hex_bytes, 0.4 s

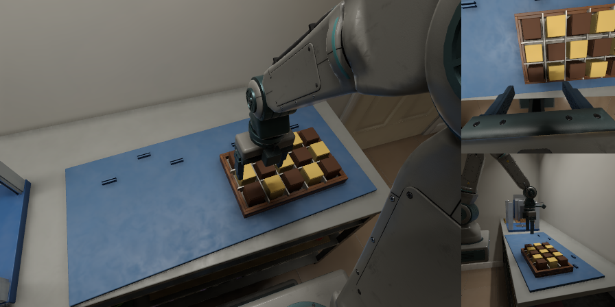R 73 521 324, 0 100 1, 94 -1 35, 88. Base. Camera 696, 1 82 57, 100 -1 0

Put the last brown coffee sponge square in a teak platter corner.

951A9B572800800800000800800800
